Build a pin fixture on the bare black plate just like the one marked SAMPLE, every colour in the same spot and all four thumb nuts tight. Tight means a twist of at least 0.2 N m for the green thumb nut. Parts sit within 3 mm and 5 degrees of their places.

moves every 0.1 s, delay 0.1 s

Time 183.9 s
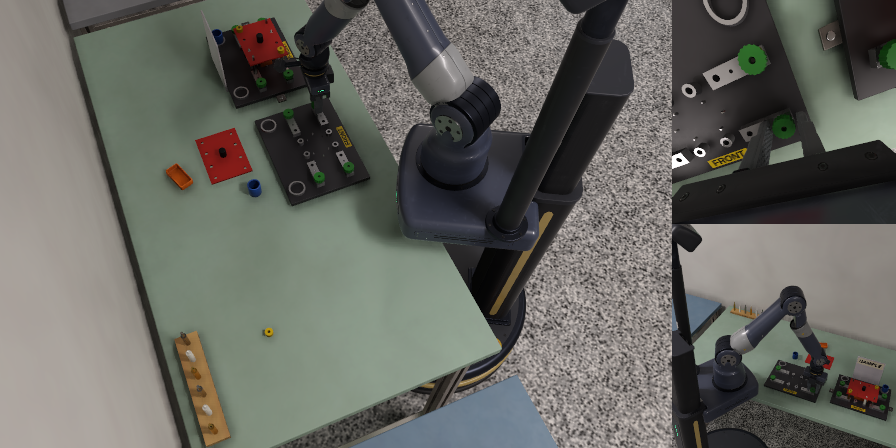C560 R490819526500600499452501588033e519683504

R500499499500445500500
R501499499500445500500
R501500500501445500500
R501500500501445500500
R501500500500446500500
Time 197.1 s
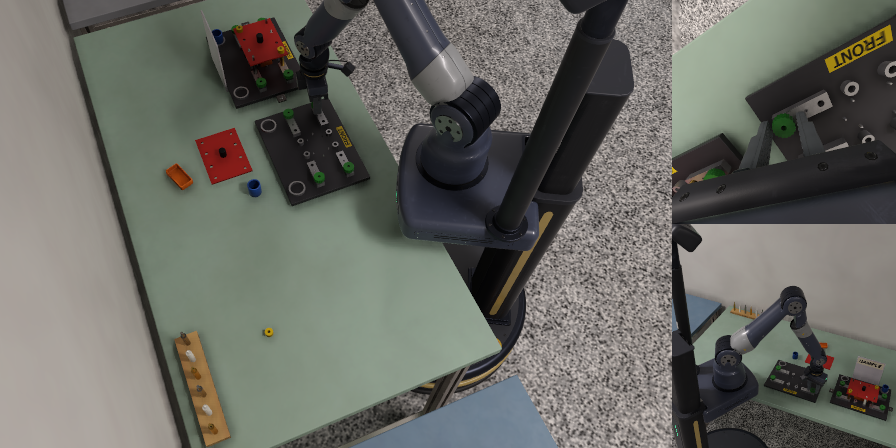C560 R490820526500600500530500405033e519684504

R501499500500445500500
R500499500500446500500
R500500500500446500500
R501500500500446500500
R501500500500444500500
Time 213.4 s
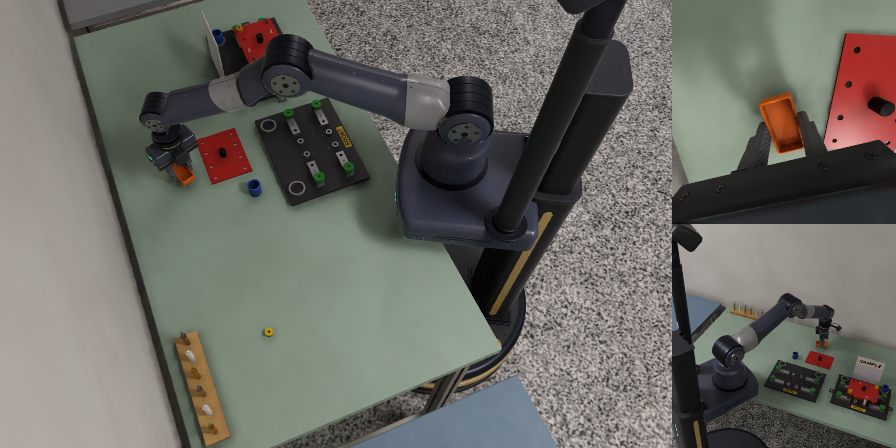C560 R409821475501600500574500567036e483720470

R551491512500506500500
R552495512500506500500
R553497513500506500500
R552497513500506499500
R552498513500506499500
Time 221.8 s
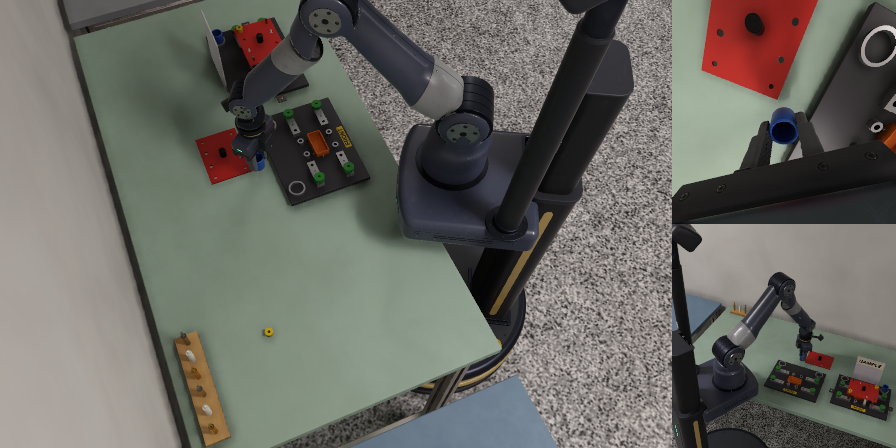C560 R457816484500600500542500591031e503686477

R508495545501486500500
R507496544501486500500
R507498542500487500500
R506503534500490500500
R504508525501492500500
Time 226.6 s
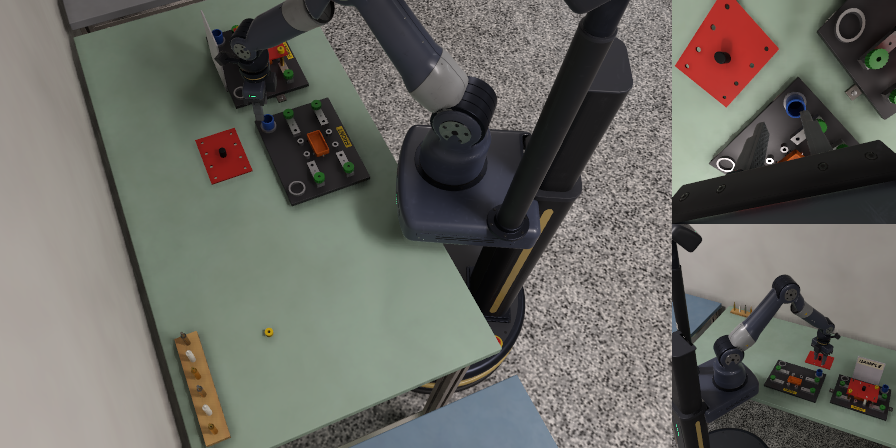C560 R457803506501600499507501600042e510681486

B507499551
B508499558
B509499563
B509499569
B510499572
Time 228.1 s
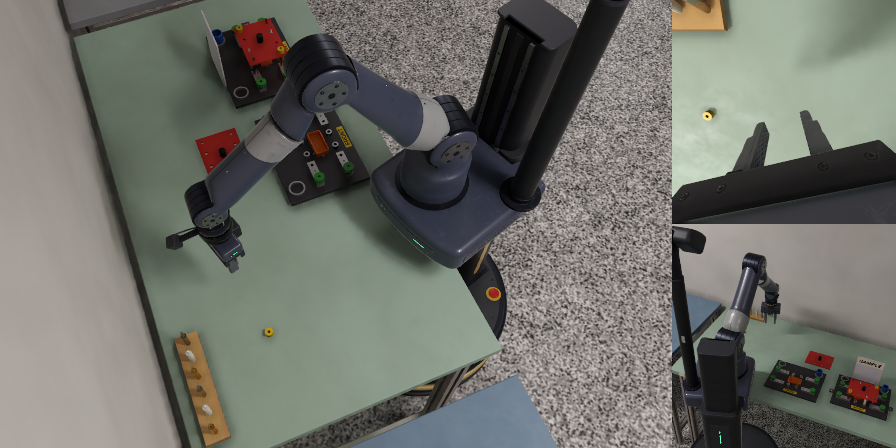C560 R447803401501600500434501575042e499681424

B507499555
B507499548
B506499541
B505499533
B503499525
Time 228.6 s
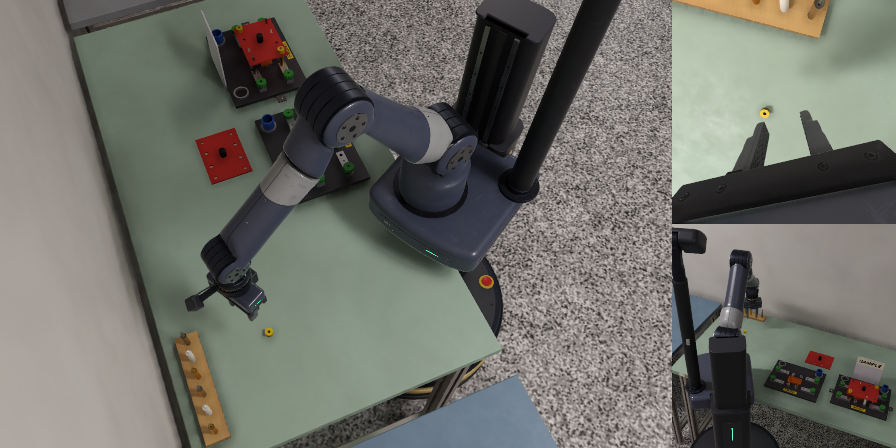C560 R458803375501600501420500561042e504681409

B502499515
R501499501
hold
hold
R490499493500506500497
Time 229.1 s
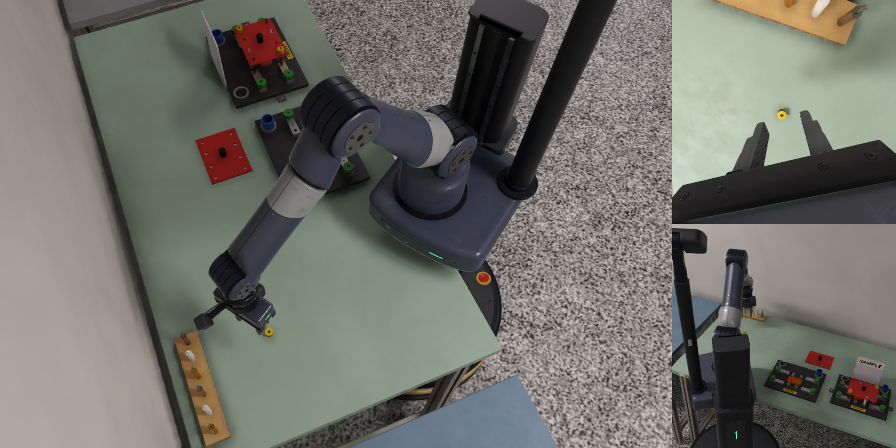C560 R462803369501600501417500556042e506681405

R479498485500512500494
R474499482500515500500
R472499481499516501497
R472498480499516501500
R472498480500516500497
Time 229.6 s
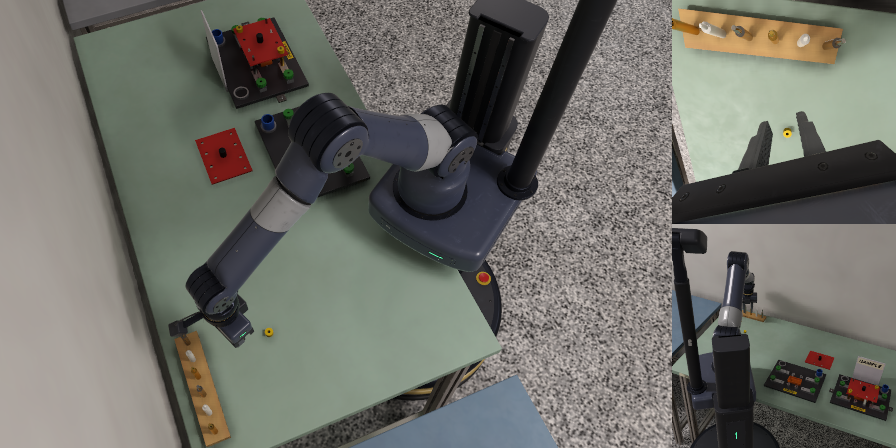C560 R451803361501600500431500572033e501688402

R470499478500517500500
R469501478499517501500
R474506481499515501500
R481510487500511501500
R490507493500505501500
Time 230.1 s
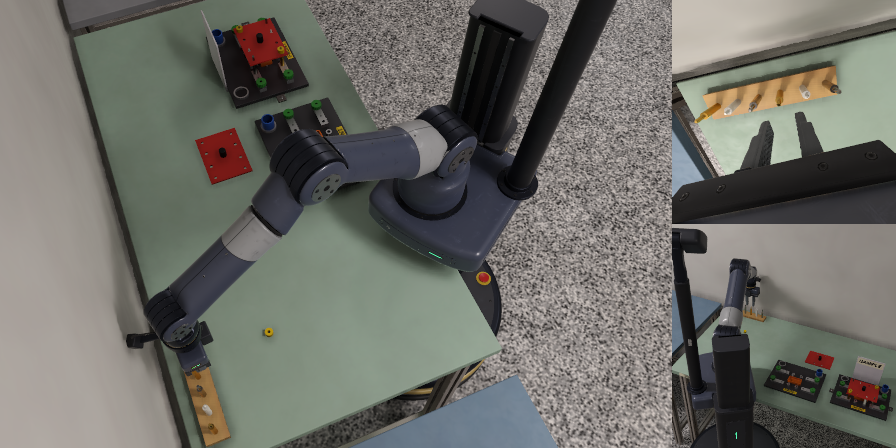C560 R436804349500600500457500590030e493702396

R497502498499502500497
hold
hold
hold
hold
hold
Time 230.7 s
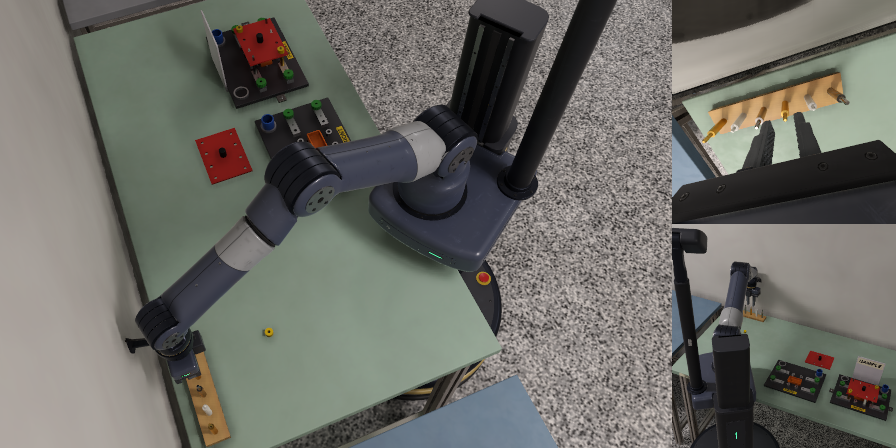C560 R433806347500600500462500592027e491706394

R501507502
R502516502500499500500
R502521502
R501521501500500500493
R501518501
R500513501
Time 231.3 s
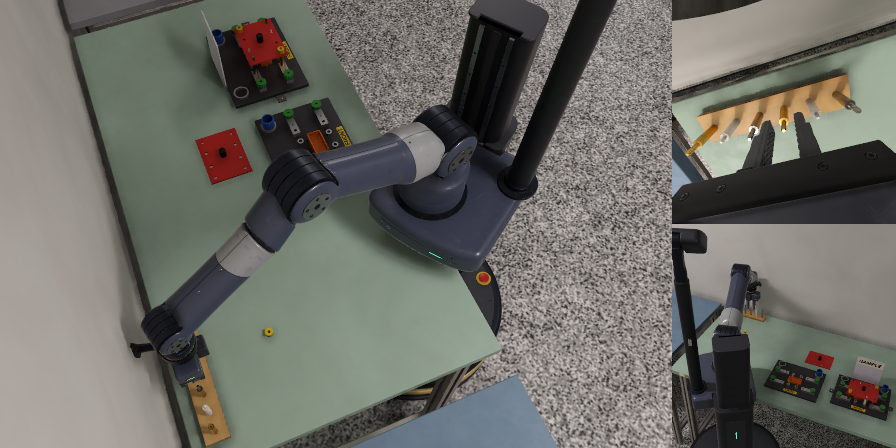C560 R433814348500600500461500592027e490710393

R500507501
hold
hold
R501499500500500500487
hold
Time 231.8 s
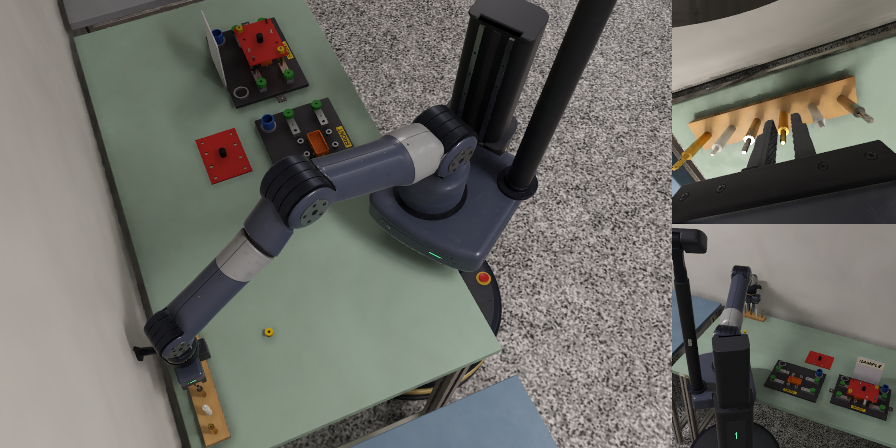C560 R433818348500600500461500592020e489713393

hold
hold
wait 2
R501494501
R501487501
R500479501
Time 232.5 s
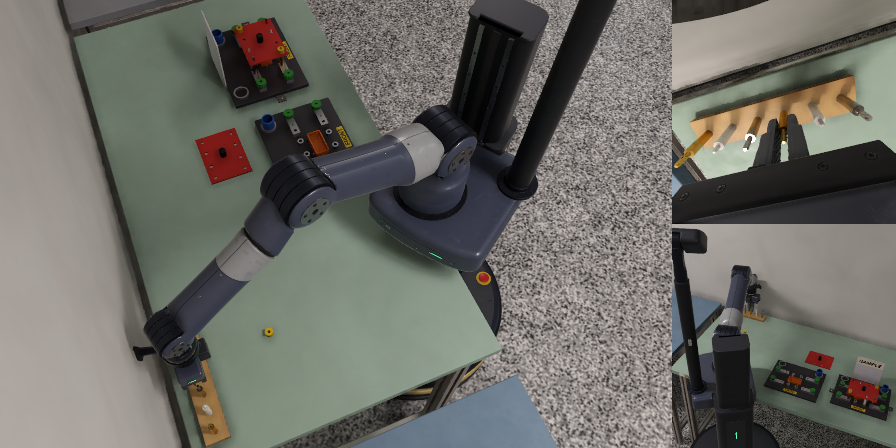C560 R433817348500600500461500592011e489712393

R501472502
R503463507
R505457515500501500500
R509465528500502500500
R513479541500502500500
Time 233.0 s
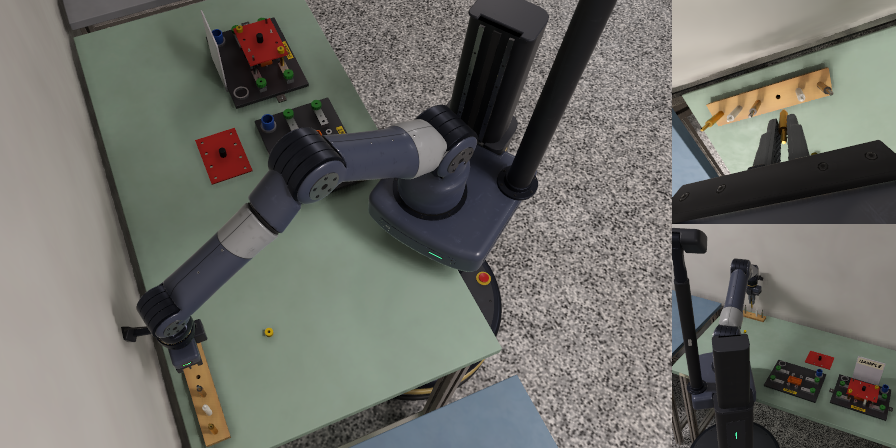C560 R435797354500600500462500593011e494696399

R515492548500503500500
R515499549501503499500
R515502550501503499500
R515502550500503500500
R516502550500503500500
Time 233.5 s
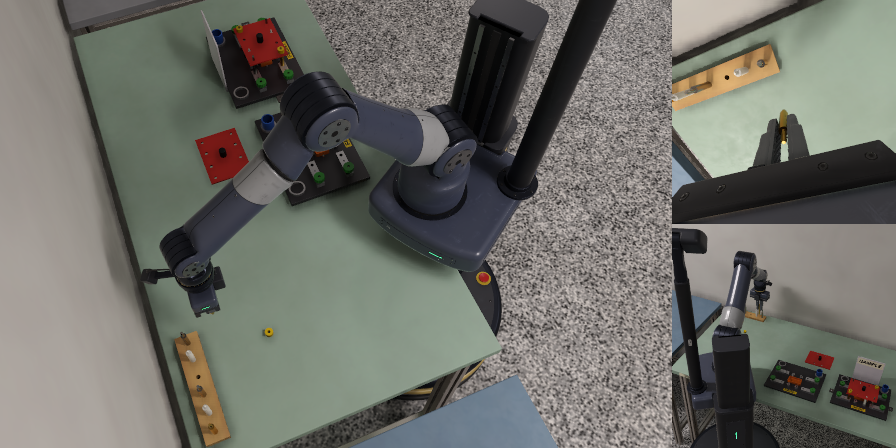C560 R442796378501600500467501594011e498685411

R516502550501503500500
R515503550501503500500
R515503550500503500500
R516502550500503500500
R516502550501504500500
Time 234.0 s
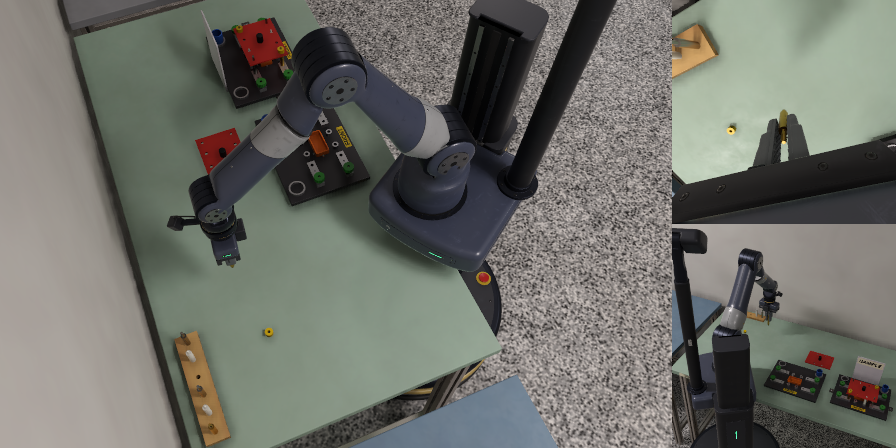C560 R449798406500600499472501596011e502676424

R515503550501504500500
R515503549500503500500
R516503550500503500500
R515502549501503500500
R515502549501503500500
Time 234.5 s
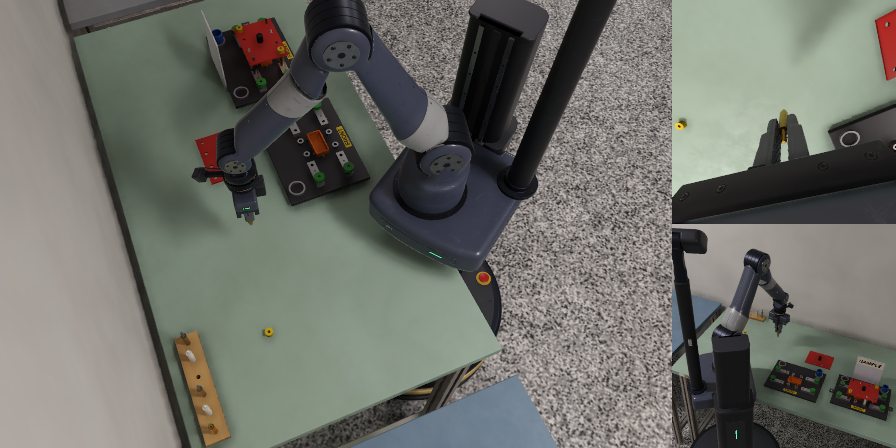C560 R458800436500600499479501598011e506671441

R515503550501503500500
R516503550501503500500
R516502549501503500500
R515502549501503500500
R515503550501503500500
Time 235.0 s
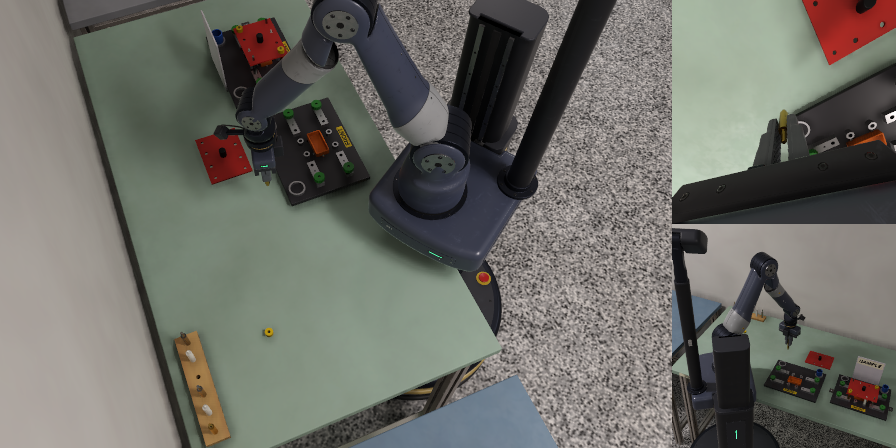C560 R465801461500600499484501599011e508669452

R515503550501503500500
R515503550501503500500
R515503550501503500500
R515503549501503499500
R514504547501503499500
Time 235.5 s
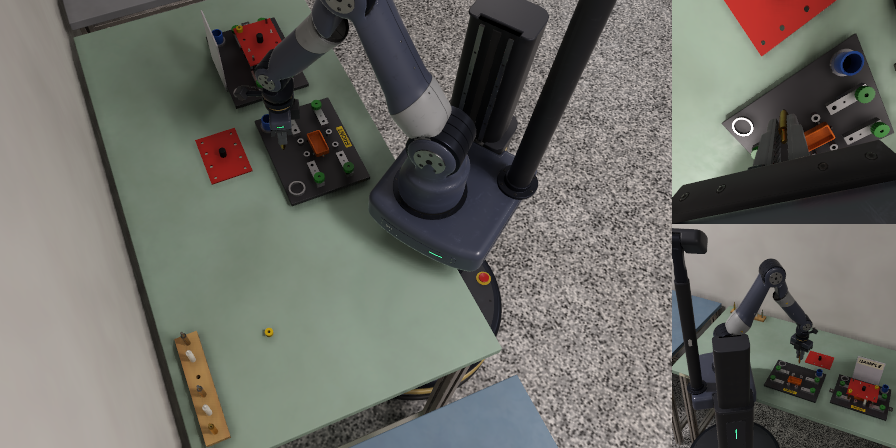C560 R472803489499600500490500600011e511671467

R513507544500503500500
R510513535
R507518523501502500500
R503513510
hold
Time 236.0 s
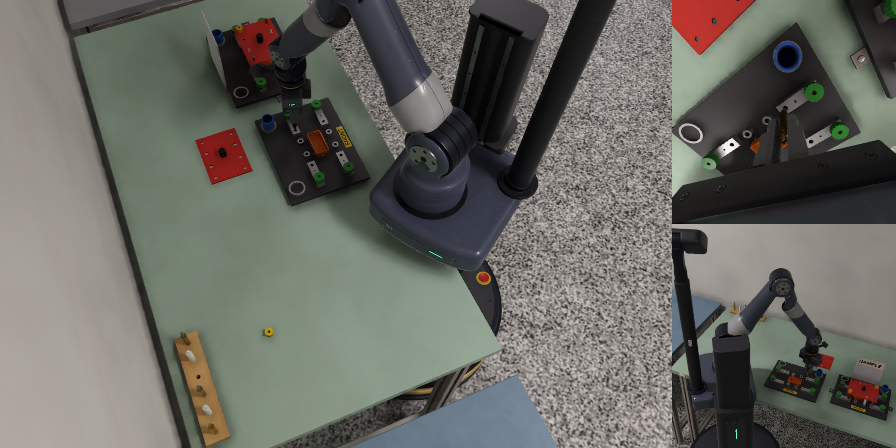C560 R478809507500600500495500600011e511676481

hold
R500499499
hold
hold
R499500499
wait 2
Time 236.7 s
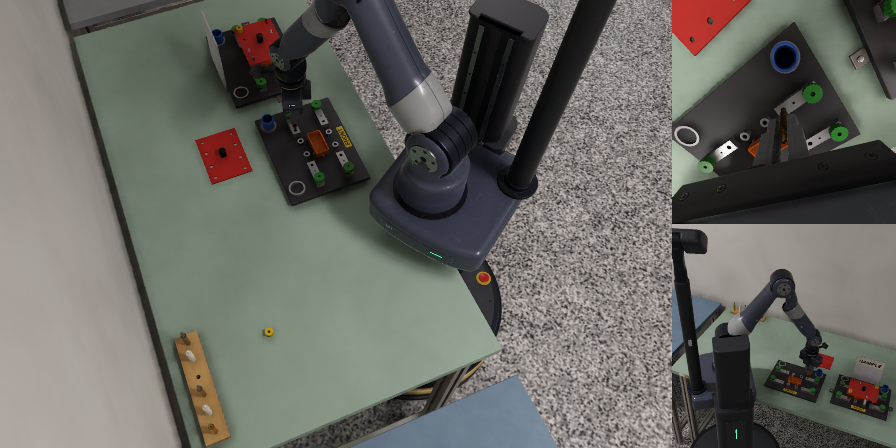C560 R477810507500600500495500600011e511677481

R500499499
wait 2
R501501499
R501503499
R501505499
R501506500
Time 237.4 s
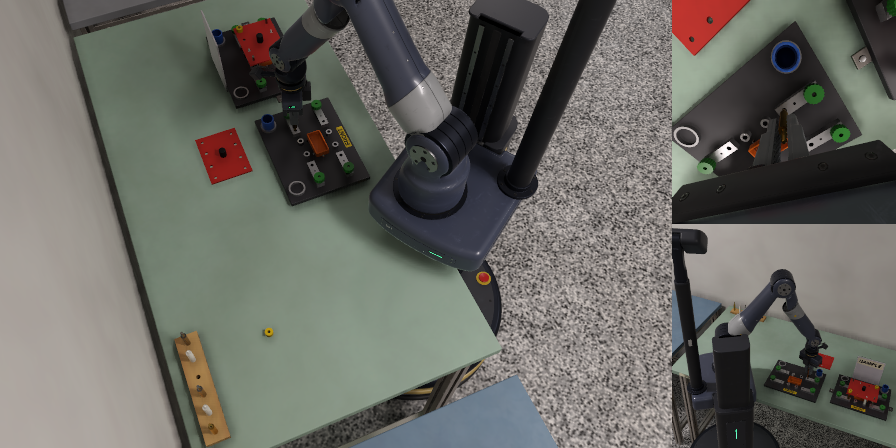C560 R477811507500600500495500600011e510677482

R500504500
hold
R500500499
hold
R500500499499500500500
R501502499
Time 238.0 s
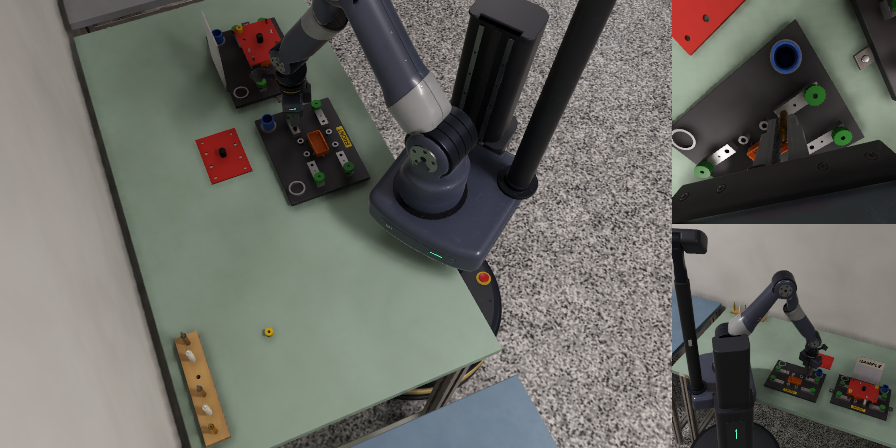C560 R477813507500600500495500600011e509679483

R501504500
R500504499
R500503499
hold
R501500499500500500511
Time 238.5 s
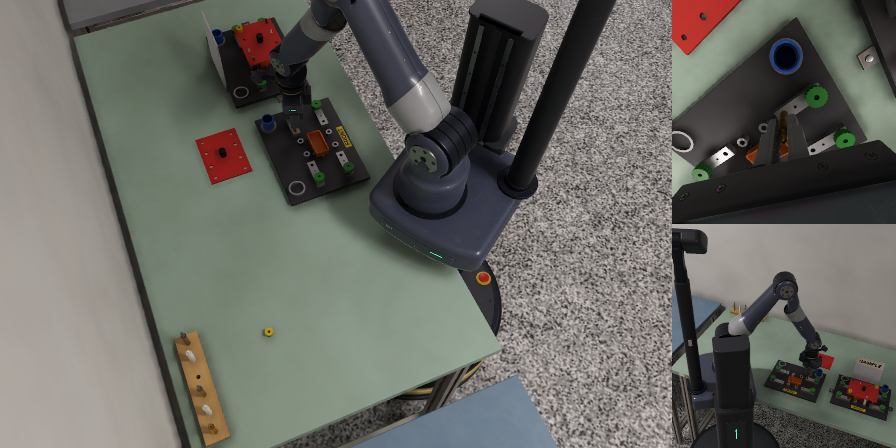C560 R477814507500600499495501600011e508680483

hold
R500499500
R500499500
hold
hold
R500484499
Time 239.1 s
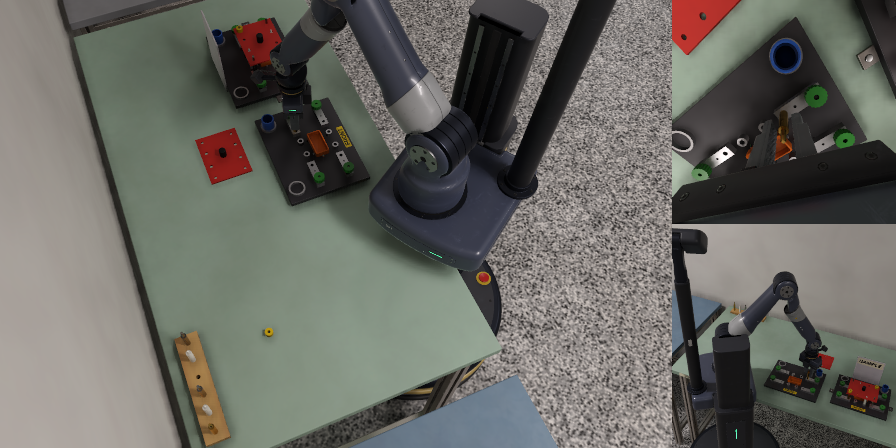C560 R477814507500600499495501600022e508680483

R500468497
R498462485501499500500
R495468472500498500500
R492480459500498500500
R491493451500498500500
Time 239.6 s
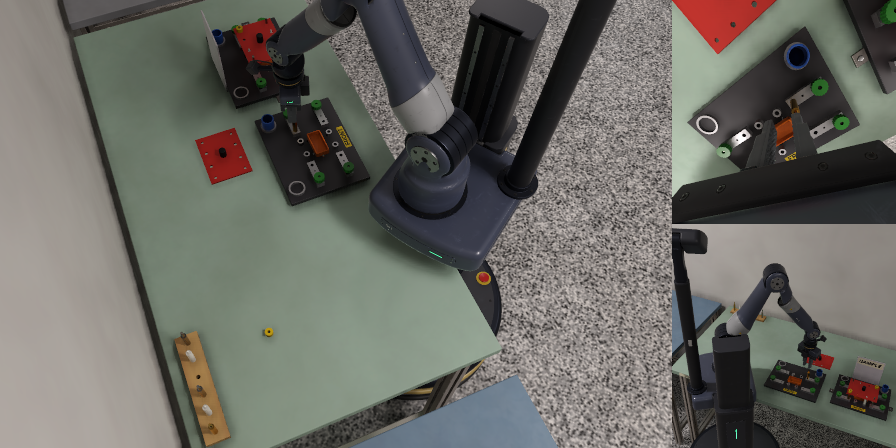C560 R476799499499600500493500600022e516669471

R490499447500497500500
R489501446499497500500
R489501446499497500500
R489501446499497500503
R489501446499497501500
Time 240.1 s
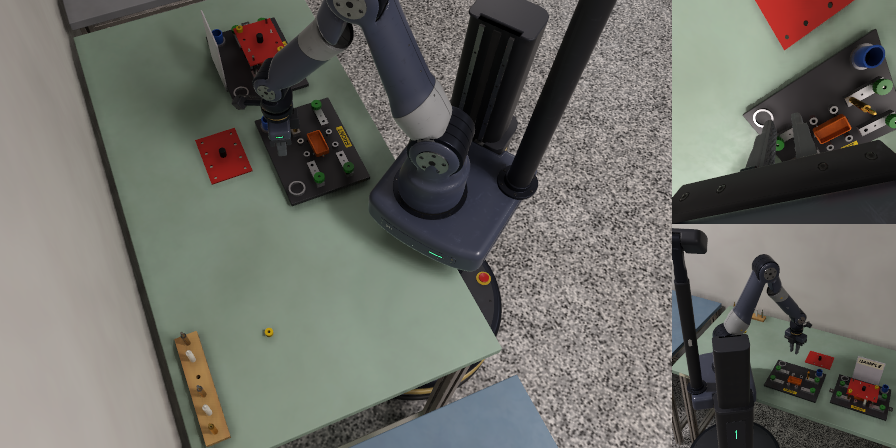C560 R472798473500600500488500599022e514667459

R489502447499497501500
R490502447499498500500
R489501447499498500500
R489501447499497500500
R489501447499497500500
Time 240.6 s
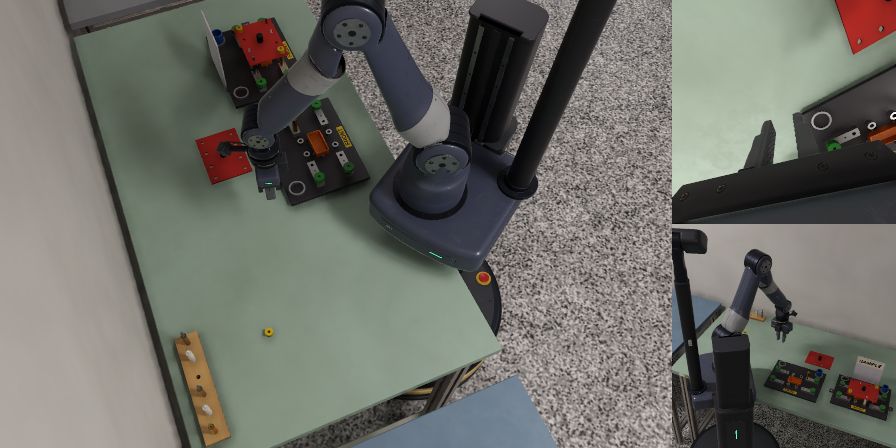C560 R466799444500600500483500599025e511667444

R489501447499497500500
R489501447499497500500
R489501446499497500500
R489502447499497500500
R489501446499497500500
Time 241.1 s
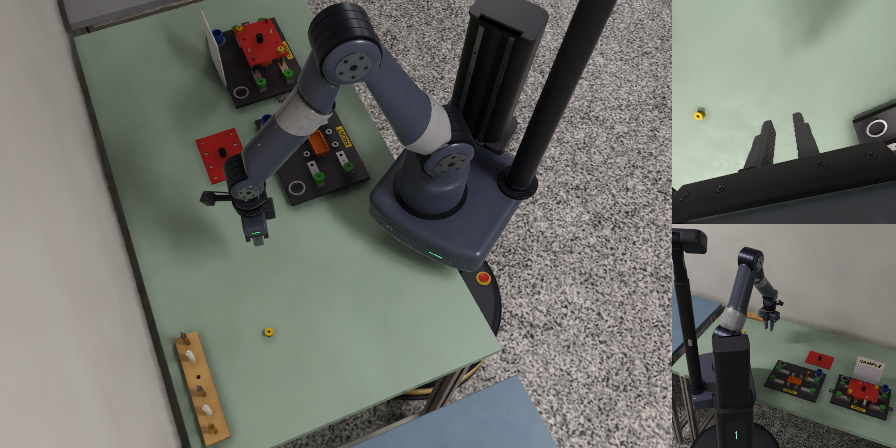C560 R461800412500600500477500597025e507672427

R489501446
R489501447500498500500
R489501448500497500500
R490501448499497500500
R490500449499497501500
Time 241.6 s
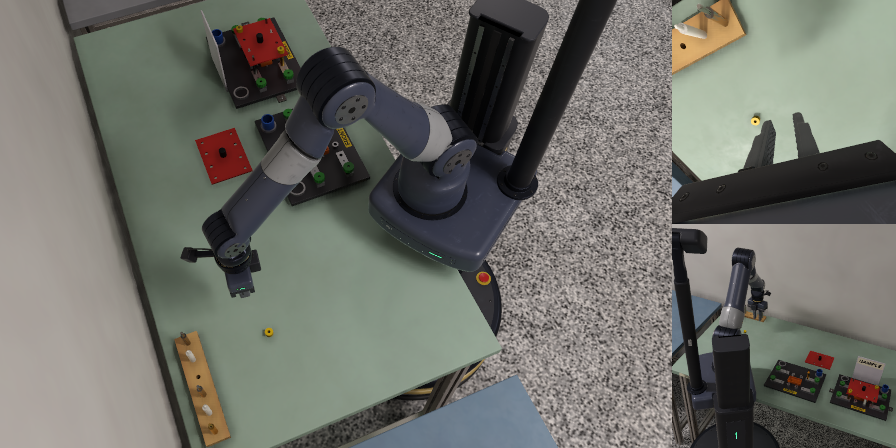C560 R456800385500600501473499596025e504678414

R490500449499497501500
R490500448499497500500
R489501448499497500500
R489501448500497500503
R490500448500497500500
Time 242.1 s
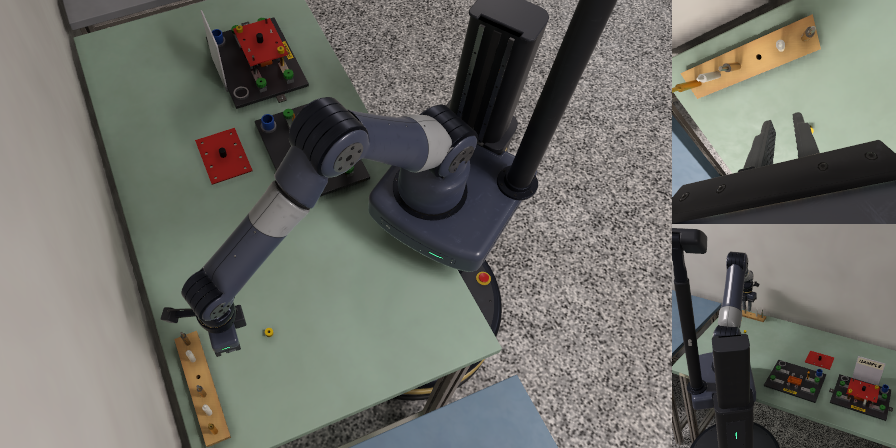C560 R451801356500600500467500595025e501689399

R490500448499497500500
R490501449499497500500
R491502452
R492507460499498501500
R494511471499498501500
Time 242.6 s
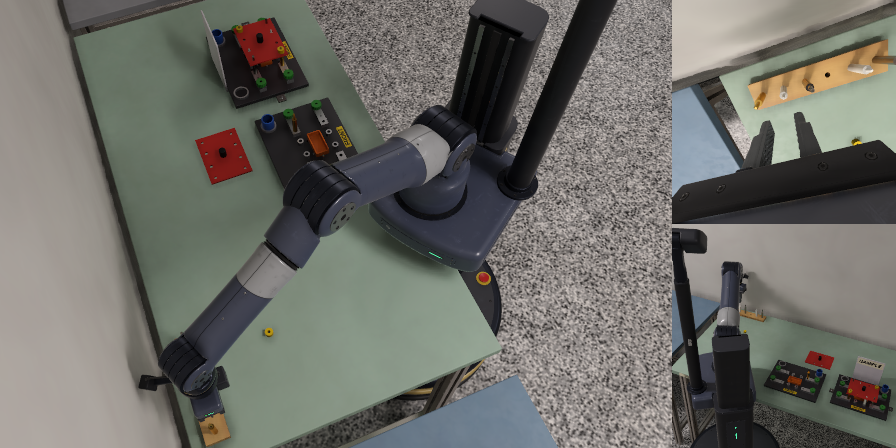C560 R446802327500600501463499593028e498709384

R497508484
R499502496
hold
hold
hold
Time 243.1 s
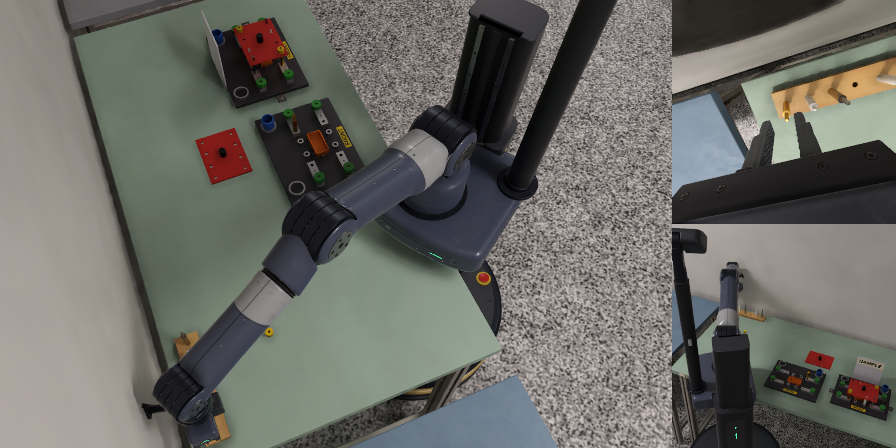C560 R444806319500600500461500592028e498719380

hold
hold
R500499502
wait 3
R502508502
R503517503499500499500
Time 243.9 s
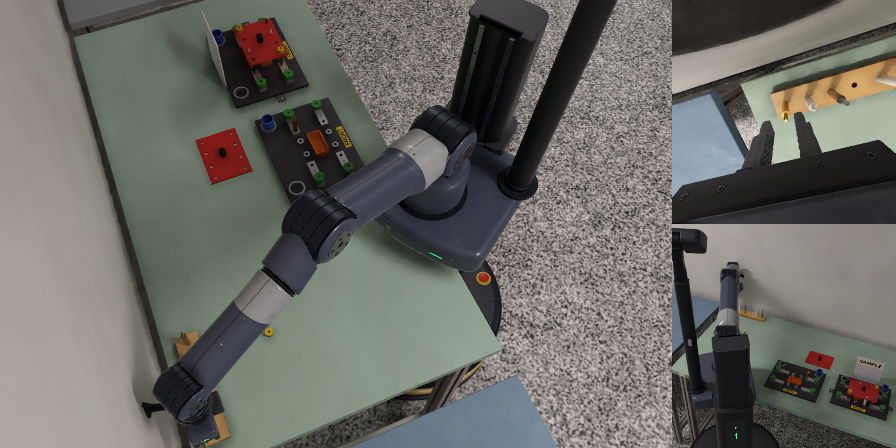C560 R444806319500600500461500592028e497719380

R503522503
R501521502500500500492
R500517501
R500513500
R500507501
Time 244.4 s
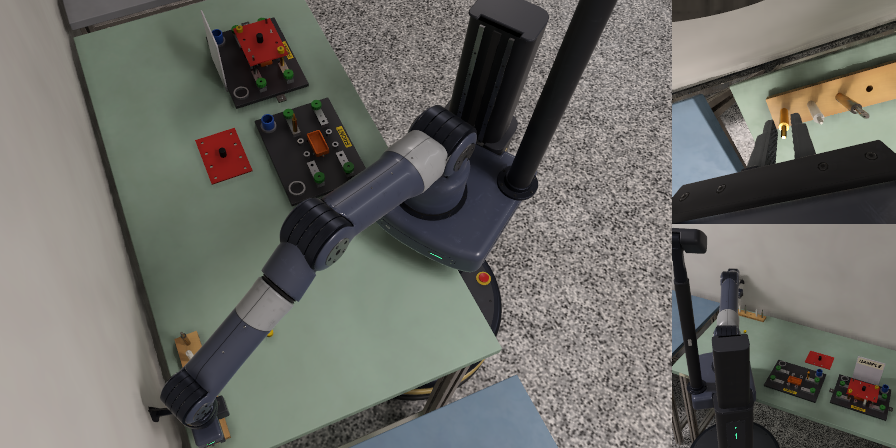C560 R445817320500600500461500592020e496724379

R501502501
hold
R501499501500500500488
R500499501
hold
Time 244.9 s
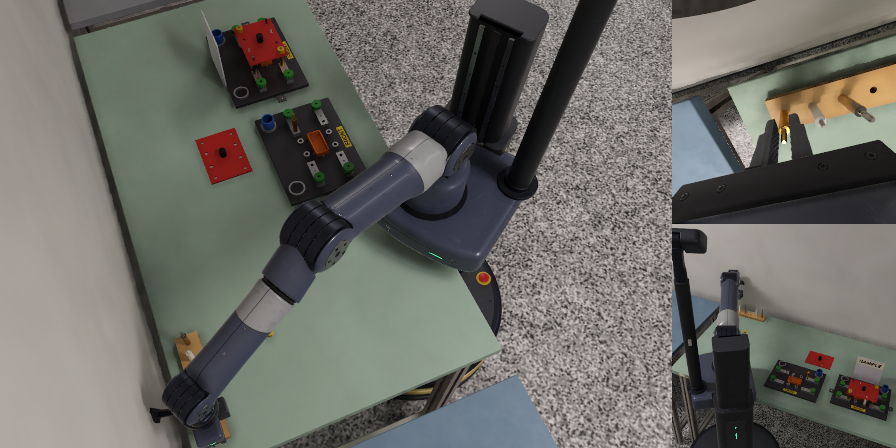C560 R445818320500600500461500592012e496725379

hold
hold
R501499501500500500496
R501499501500500500504
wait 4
R500493501
R500486501
R500478501
R501472502
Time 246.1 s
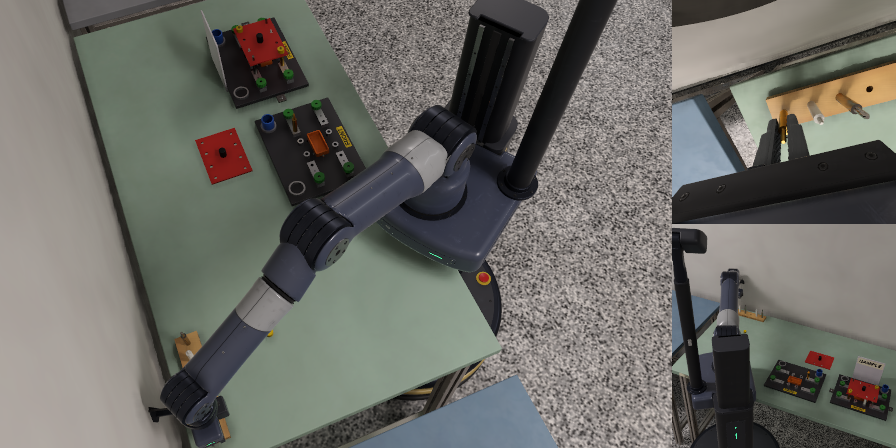C560 R445815320500600500461500592011e496723379

R503462510
R505458520500501500500
R508467534500502500500
R510483546500503499500
R511494552500503499500
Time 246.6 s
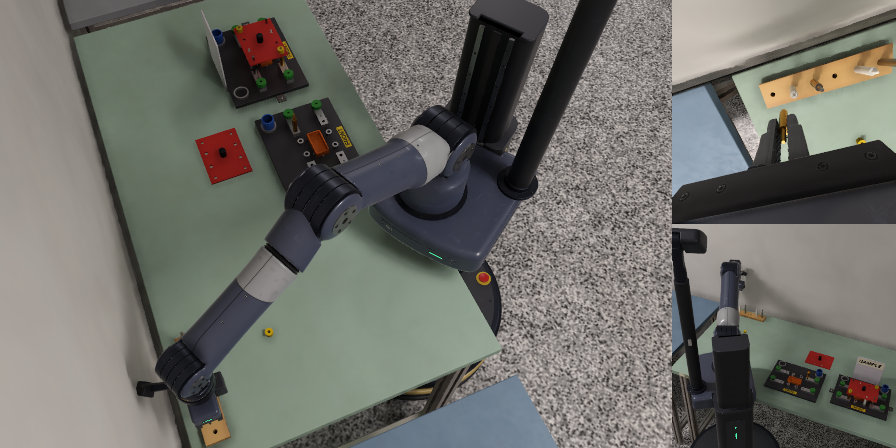C560 R447797331500600500463500593011e501699389

R511500552500503500500
R512502553501503500500
R512501553501503500500
R512501552500503500500
R512502552500503500500
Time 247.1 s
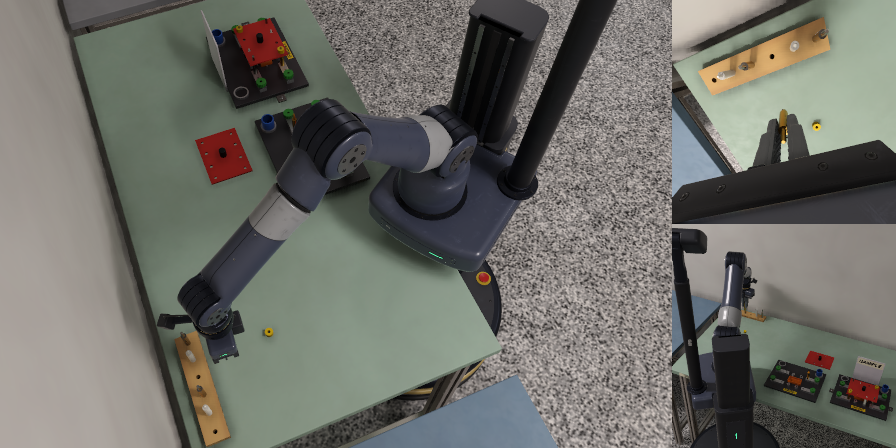C560 R452797357500600499468501595011e503686401

R512502553501503500500
R511502553501503500500
R511502553500503500500
R512502552500503500500
R512502552501503500500
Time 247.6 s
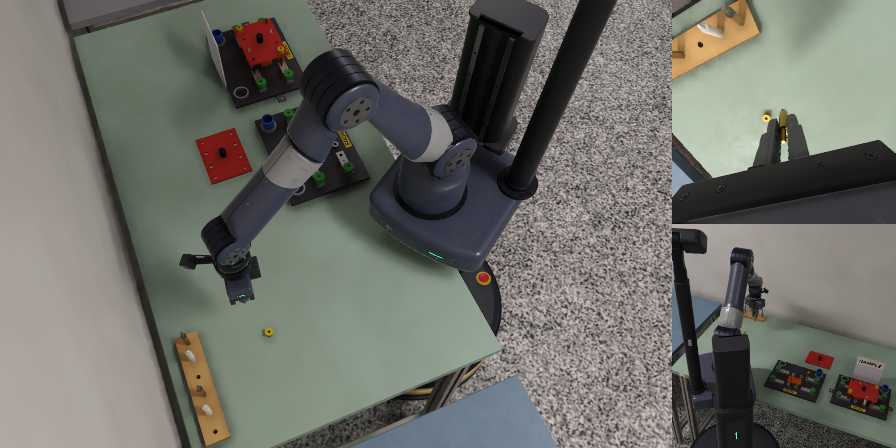C560 R457798386500600499473501596011e506676416

R512502553501503500500
R511502552501503500500
R512502552501504500500
R514502552501504500500
R516502551500503500500
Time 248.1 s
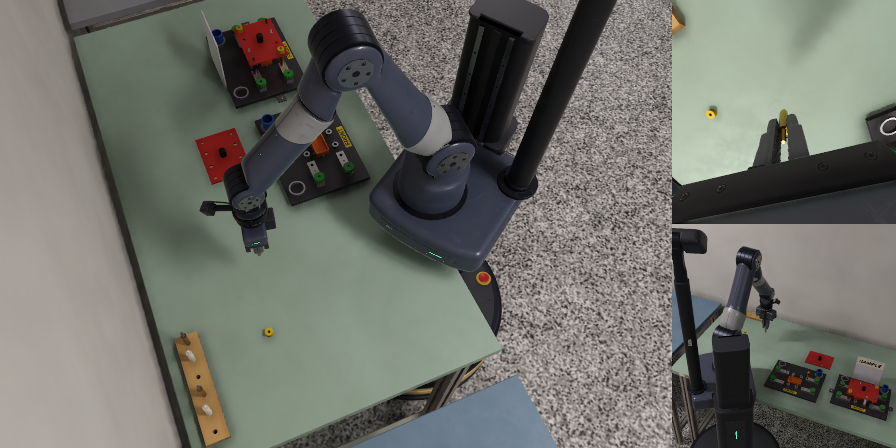C560 R463800414500600500480501598011e508670430

R518502550500503500500
R520502549501503500500
R522502548501503500500
R524502548501502500500
R527502547501502500500
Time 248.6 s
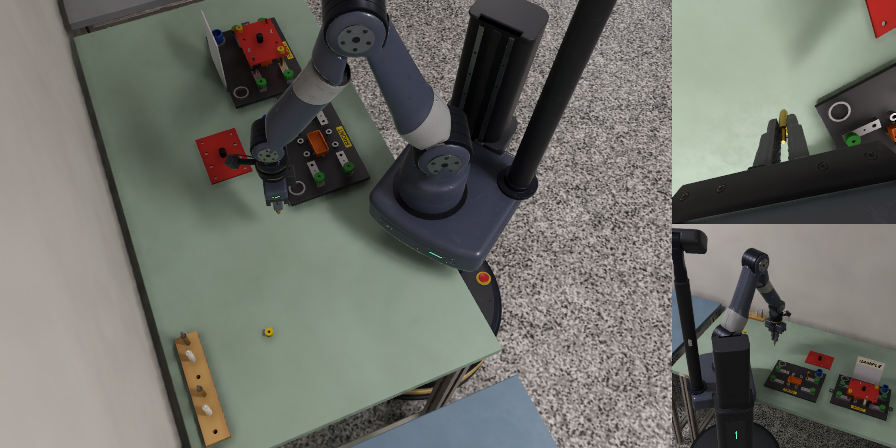C560 R473801442500600499485501599011e512667444

R529502545501503500500
R531502544501503500500
R533502542501503499500
R535502541501503499500
R535502539501502500500
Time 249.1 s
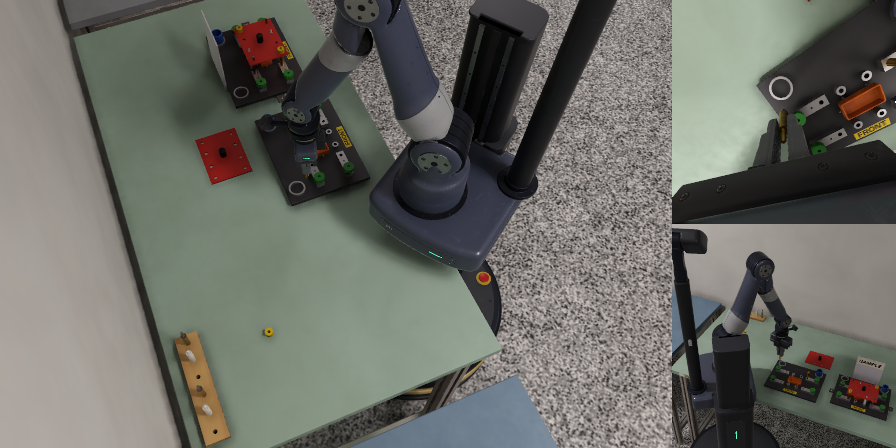C560 R490802469500600499491501600011e520664460

R534504537501502500500
R533507534501502499500
R525515526
R516521517501501499500
R507515508
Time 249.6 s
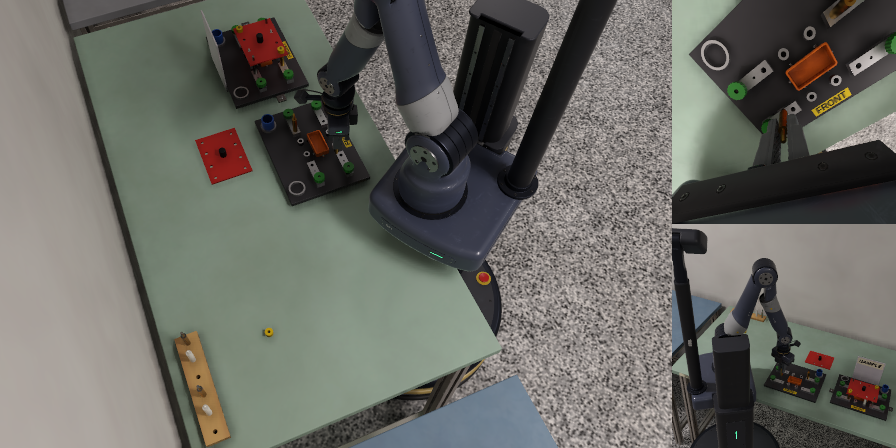C560 R505806486499600499494501600011e524666471

R502505502
hold
hold
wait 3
R499500499
hold
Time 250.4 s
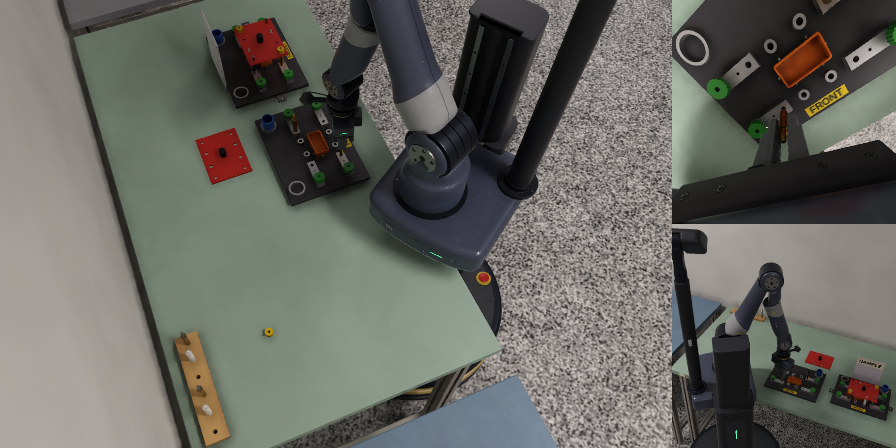C560 R507810488500600500495500600011e521668476

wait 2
R500500500
R501502501
R501505501
R500506500
R500504499
